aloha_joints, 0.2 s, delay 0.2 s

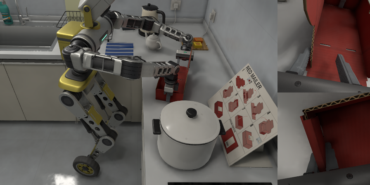R joints 96 13 -117 77 -78 67 -121, 495 -52 18, 1 0 -100, -1 100 0, 9. L joints 66 47 -76 57 -46 74 -95, 537 229 45, 2 -81 -59, -100 -1 -2, 55. Torso joints 359. Base. Camera 573 -1060 896, -18 74 -64, 97 26 2
[1.156, 0.814, -1.324, 0.997, -0.803, 1.295, -1.651, 0.50, 1.678, 0.231, -2.037, 1.344, -1.362, 1.169, -2.104, 0.08, 0.359, 0.000, 0.000, 0.000]

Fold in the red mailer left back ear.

[1.265, 0.952, -1.458, 1.440, -1.118, 1.076, -1.302, 0.50, 1.673, 0.227, -2.037, 1.335, -1.357, 1.174, -2.107, 0.06, 0.359, 0.000, 0.000, 0.000]
